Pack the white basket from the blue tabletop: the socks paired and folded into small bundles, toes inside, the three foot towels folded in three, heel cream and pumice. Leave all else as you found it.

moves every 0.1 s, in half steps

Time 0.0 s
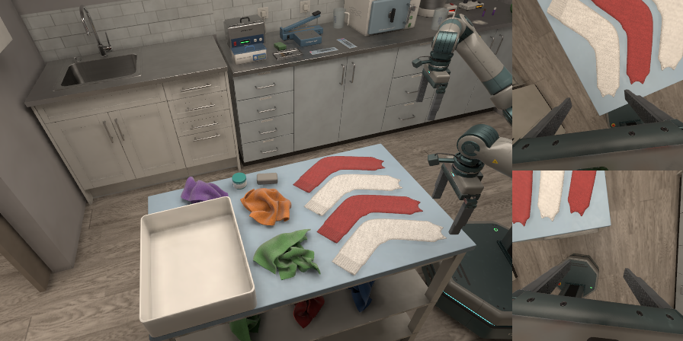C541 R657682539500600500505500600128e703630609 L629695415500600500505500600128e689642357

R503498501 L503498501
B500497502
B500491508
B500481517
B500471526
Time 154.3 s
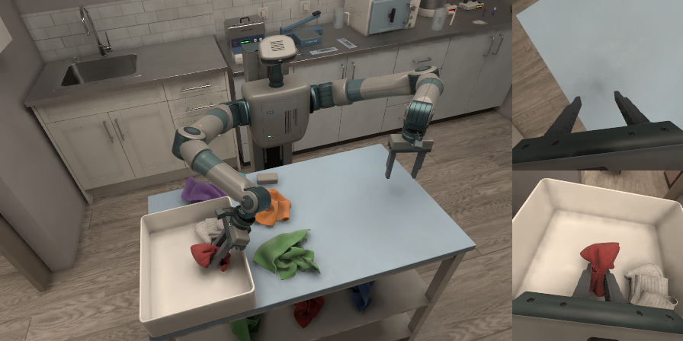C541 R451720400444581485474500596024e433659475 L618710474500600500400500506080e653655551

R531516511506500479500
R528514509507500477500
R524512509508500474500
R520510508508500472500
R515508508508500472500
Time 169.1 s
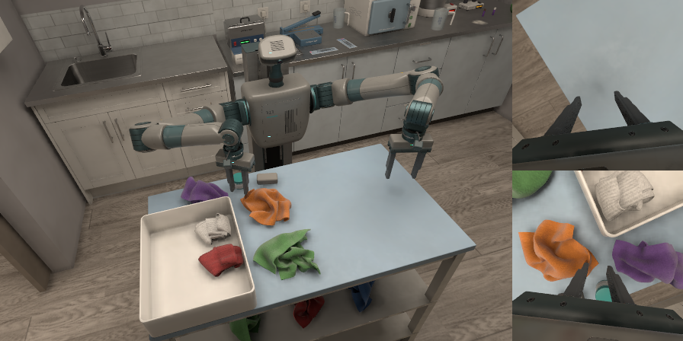C541 R470716471500600500405499532044e390663494 L618710474500600500400500506080e653655550

R501498502500500500497
hold
R499498503500500500497
hold
R499500503499500498493
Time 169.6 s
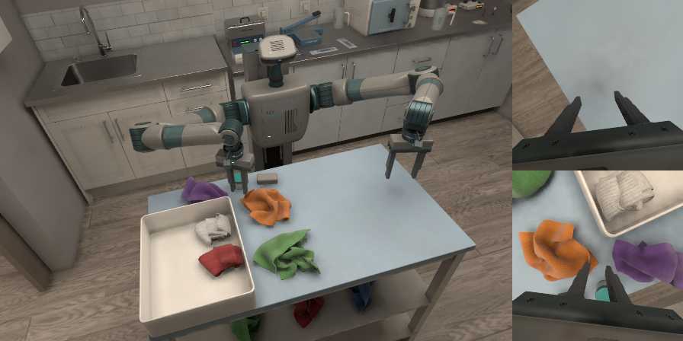C541 R470716471500600501405499532030e390663494 L618710474500600500400500506080e653655550

R497506505
R494514506
R492518509500498500500e493506504
R492522507500498500496
R496522506
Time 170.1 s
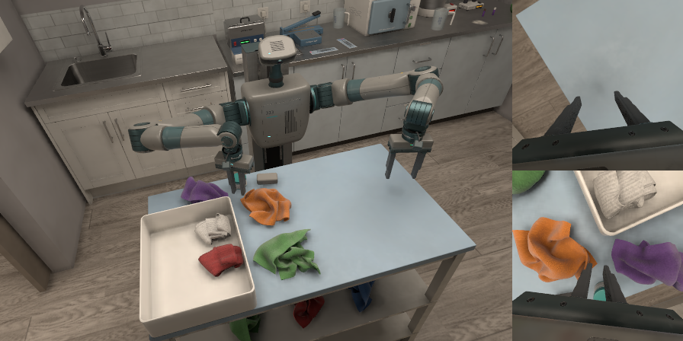C541 R469720472500600500405500531027e388664495 L618710474500600500400500506080e653655550

R496522506
R497522505
R499524503
R501524502
R501520502
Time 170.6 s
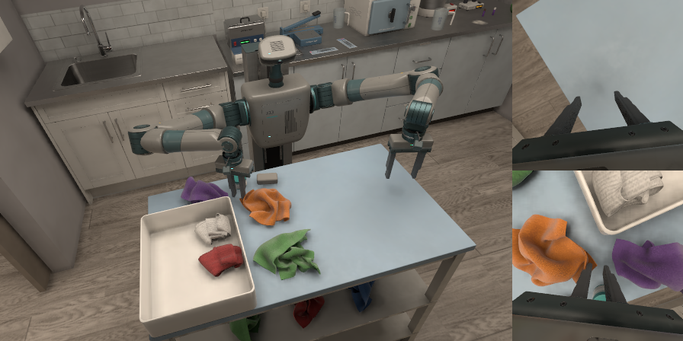C541 R468725473500600500405500531027e387666495 L618710474500600500400500506080e653655550

R503514501
R504508501
R510506499
R516504497
R520502496
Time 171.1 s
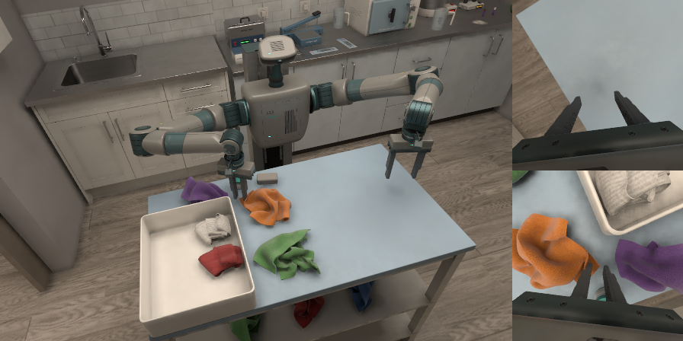C541 R470727472500600501405500531027e388667494 L618710474500600500400500506080e653655550

R520500496
R516500497
hold
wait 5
R498496501
hold
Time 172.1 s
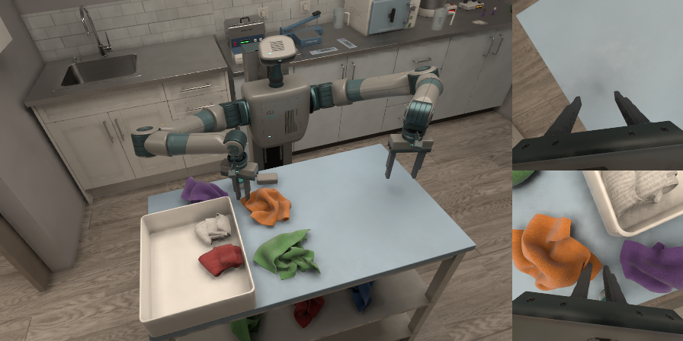C541 R473727471500600500405500531027e390667492 L618710474500600500400500506080e653655550

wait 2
R501498502
R501500502
R501504502
R501508502
R499512503
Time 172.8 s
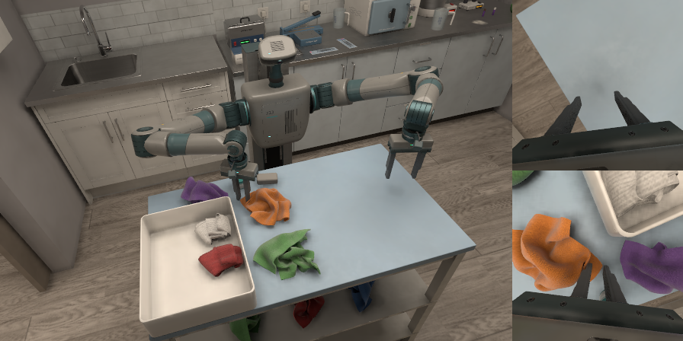C541 R473728471500600500405500531027e390667492 L618710474500600500400500506080e653655550

R499510503
R499508503
R501506502500500500497
R501506502500500500490
R499504503500500500505
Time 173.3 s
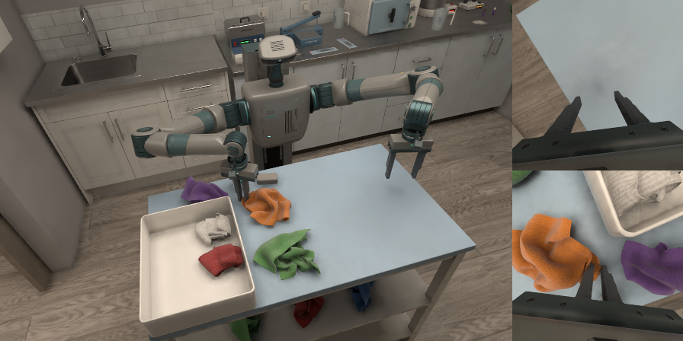C541 R473728471501600500405501531017e390668492 L618710474500600500400500506080e653655550

R499502503500500500510
hold
R499504503501500502497
R499504503501500502490
hold
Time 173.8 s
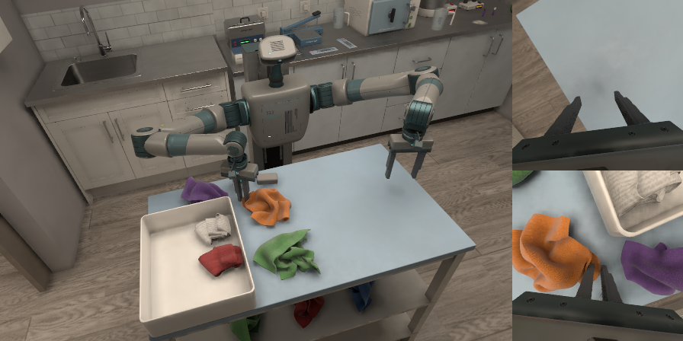C541 R473728471501600500405501531017e390668492 L618710474500600500400500506080e653655550

R499502503501500502509
hold
hold
R499504503
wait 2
R499504503500500500496
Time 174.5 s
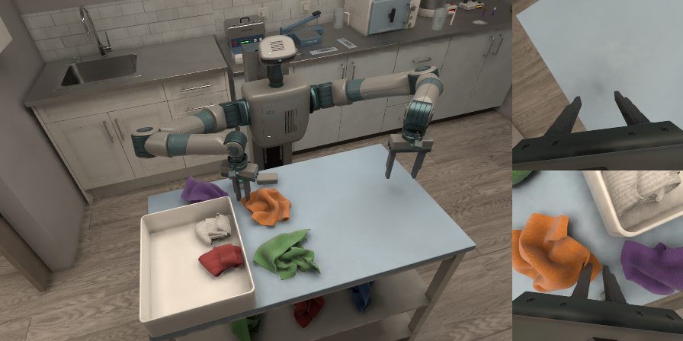C541 R473728471500600500405500531026e390668492 L618710474500600500400500506080e653655550

R501502502
R503504501500500500495
R504504501
R506504500500500500496
R508502499
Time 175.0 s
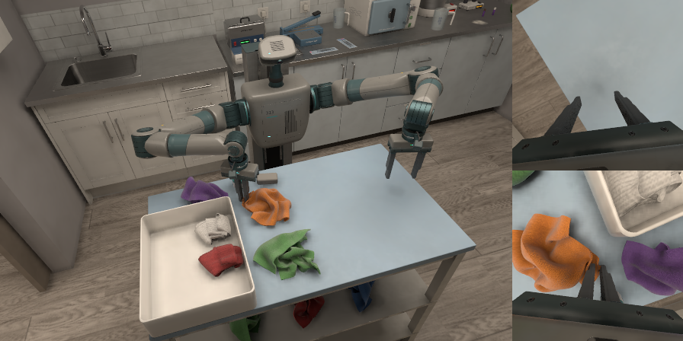C541 R473728471501600499405501531012e391668491 L618710474500600500400500506080e653655550

R508502499503500501494
R508504499503500501494
R508504499
R506504500500500500500
hold
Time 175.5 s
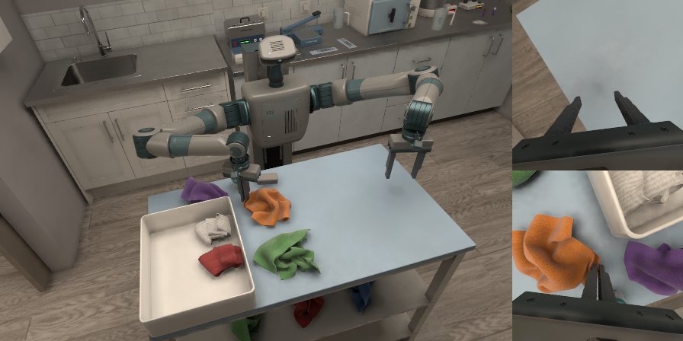C541 R475728470500600500405500531005e392667490 L618710474500600500400500506080e653655550

hold
R501502504
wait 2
R501490502
R501480502
R503470501
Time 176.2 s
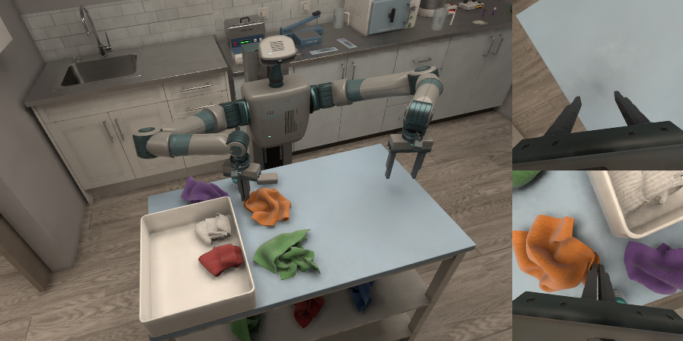C541 R475727470500600500405500531004e392667490 L618710474500600500400500506080e653655550

R503462501
R504454499
R504450499
R505446496
R507444496
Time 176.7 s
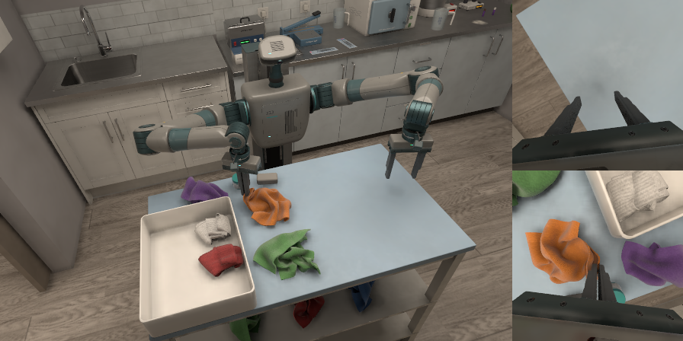C541 R476717470500600500405500531004e394663491 L618710474500600500400500506080e653655550

R512440492500502500500e523464499
R519436487498508501500e528460497
R531430479498514501500
R539422472498522501500
R548418467500526500500
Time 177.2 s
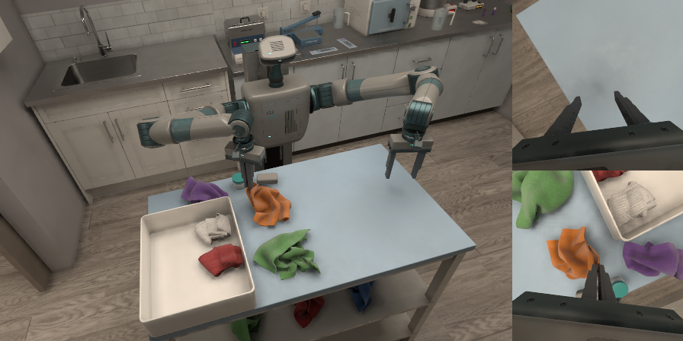C541 R481704465500600500408500539004e400655490 L618710474500600500400500506080e653655550

R552414466500530500500
R551414468500532500500
R546412472500532500500e566442497
R537414479500530500500e559430512
R533412485498526501500e553426520
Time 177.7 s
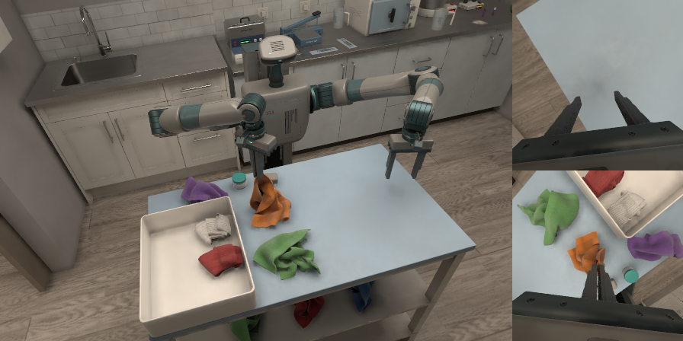C541 R491686459500600501419499558004e413644488 L618710474500600500400500506080e653655551

R528414489498524501500e551428525
R525412492498524501500e550428530
R521412493500524500500e548434530
R518416496497524499500e546438531
R512438498e533456523
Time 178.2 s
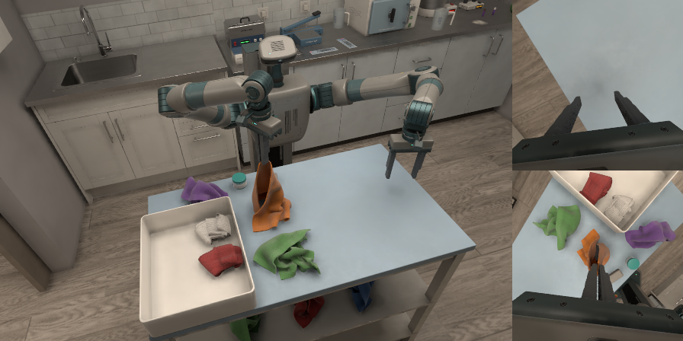C541 R496669457500600500430500571004e423629494 L618710474500600500400500506080e653655551

hold
R501488502500504500500
hold
hold
hold
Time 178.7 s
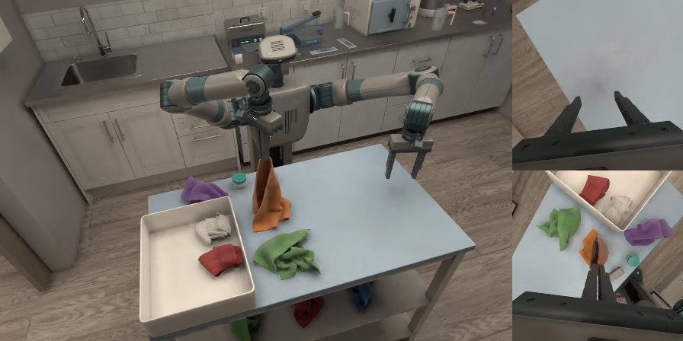C541 R496666457500600500432500573004e425626496 L618710474500600500400500506080e653655550

hold
hold
hold
R498496501 L499496503
R498488501e503492497 L499488503e498492494
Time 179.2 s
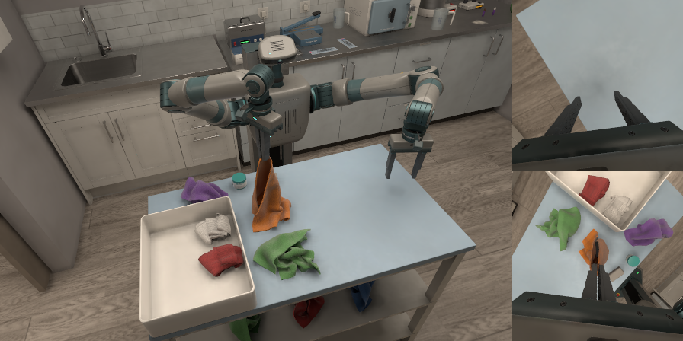C541 R496666457500600500432500573004e425626496 L618710474500600500400500506080e653655551

R499476503e503480497 L499476503e498480494
R499462503e503464497 L498462501e498464494
R499450503e503454497 L499450503e498454494
R499438503e506446498 L499438503e496444495
R499430503e508442499 L499428503e494440496
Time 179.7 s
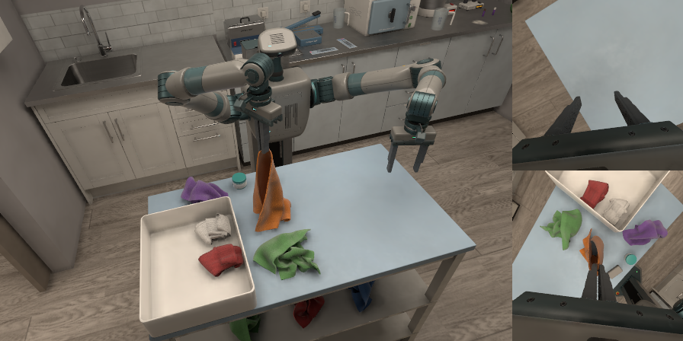C541 R496657457500600500432500573004e425618496 L618701474500600500400500506080e653648551

R499434503e508444499 L498432501e496442495
R499438503e506446498 L498438501e496446495
R499444503e505448496 L498442501e498448494
R498442501e505448496 L499442503e498448494
R499446503e503448497 L499444503e498448494
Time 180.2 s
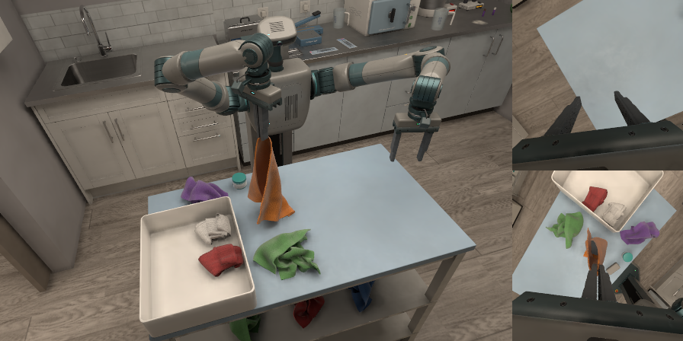C541 R496645457500600500432500573004e426607497 L618688474500600500400500506080e653636550

R499444503e503448497 L499444503e498448494
R499444503e503448497 L499444503e498446494
R499442503e505446496 L499442503e498446494
R499442503e505446496 L499442503e498446494
R499444503e503446497 L499444503e498446494
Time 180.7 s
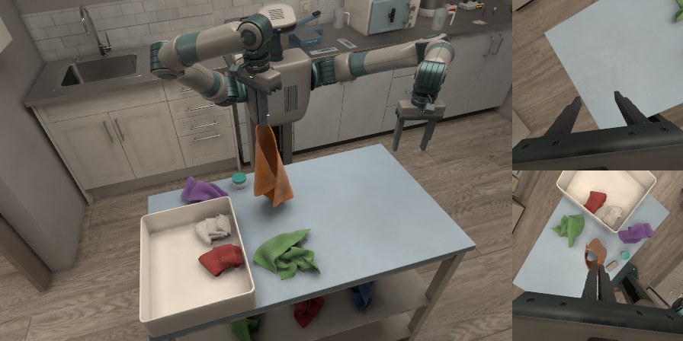C541 R496633457500600500432500573004e426595497 L618677474500600500400500506080e653624550

R499444503e503446497 L499444503e498446494
R499444503e503446497 L499444503e498446494
R499442503e505446496 L499442503e498446494
R499442503e505448496 L499442503e498446494
R499446503e503448495 L499446503e498448494
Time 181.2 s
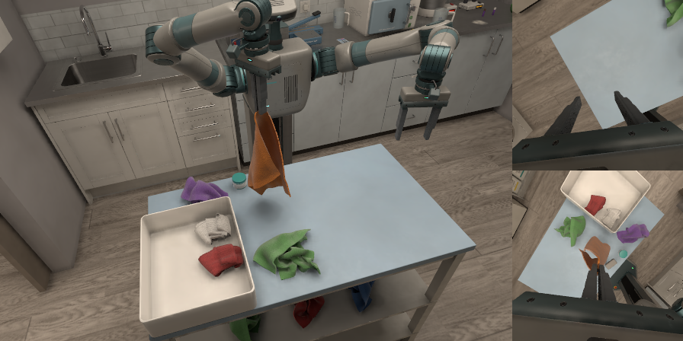C541 R496622457500600500432500573004e426584497 L618665474500600500400500506080e653613551

R499452503e500450494 L499452503e498448494
R498464501e500460494 L498464501e498458494
R496478501 L498478501
hold
hold
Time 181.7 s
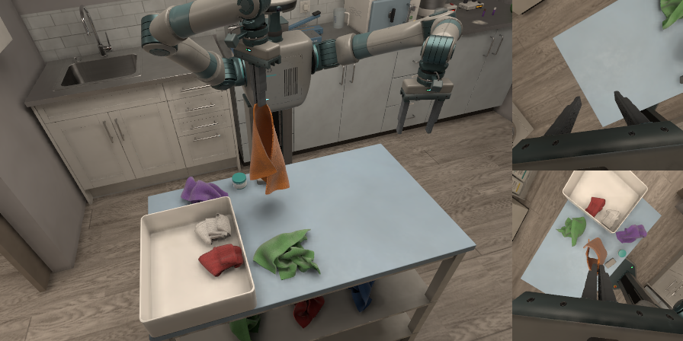C541 R496616457500600500431500573004e425576496 L618660474500600500400500506080e653605551

R499496503
hold
hold
hold
hold
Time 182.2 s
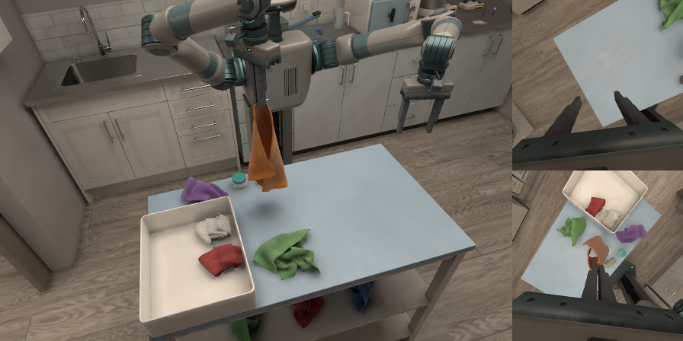C541 R496616457500600500432500573004e425576496 L618660474500600500400500506080e653605551

hold
hold
hold
hold
hold
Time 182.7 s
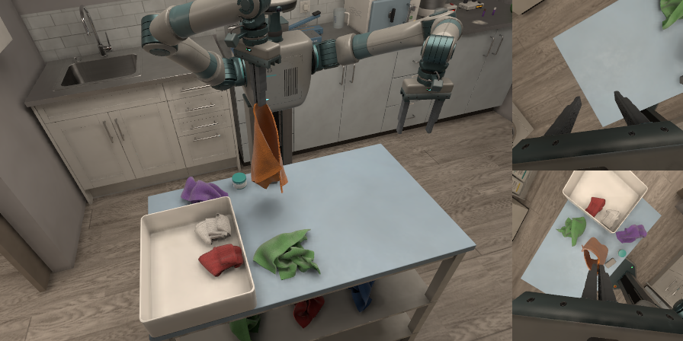C541 R496616457500600500432500573004e425576496 L618660474500600500400500506080e653605551

R503498503
R520498504500508500500
R540496506500516500500
R557496506500522500500
R564496508500524500500
